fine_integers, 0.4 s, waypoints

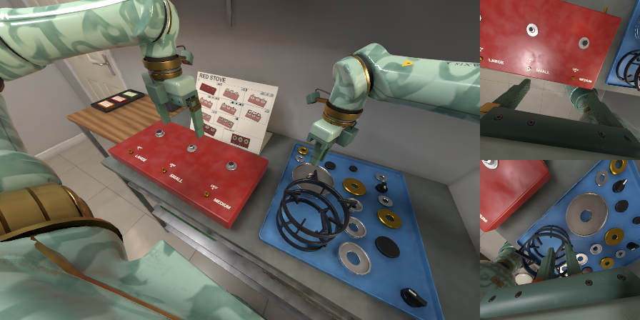R 503 21 220, 0 1 -100, 92 -39 -1, 20. L 358 355 294, 0 0 -100, 0 -100 0, 110. Base. Head 31 45. Camera 132 43 526, 60 36 -71, 52 -86 0
50344,2140,22020,-26110,-17354,5,1961,35770,35450,29421,31404,14,-8,11000,0,0,0,5446,7925

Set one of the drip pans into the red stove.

50309,2110,22035,-26107,-17353,-7,1961,35727,35404,29446,31412,14,2,11000,2104,439,326,5446,7925
